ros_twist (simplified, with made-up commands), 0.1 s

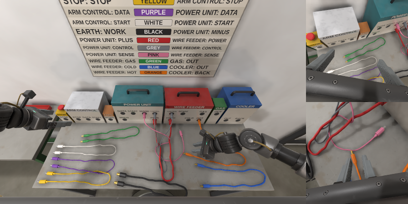R 385 -231 88, 20 46 -86, 92 -39 1, 26. L 440 416 315, 50 -28 -82, -48 -88 0, 110. Base. Head 0 51. Camera 126 0 820, 62 0 -78, 0 -100 0

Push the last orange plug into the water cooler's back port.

right_twist: {linear: {x: -0.041, y: 0.029, z: -0.060}, angular: {x: 0.01, y: 0.00, z: 0.38}}
right_gripper: {position: 0.026}
left_twist: {linear: {x: 0.000, y: 0.000, z: 0.000}, angular: {x: 0.00, y: 0.00, z: 0.00}}
left_gripper: {position: 0.110}
cmd_vel: {linear: {x: 0.000, y: 0.000}, angular: {z: 0.00}}
head: {pan: 0.00, tilt: 0.00}
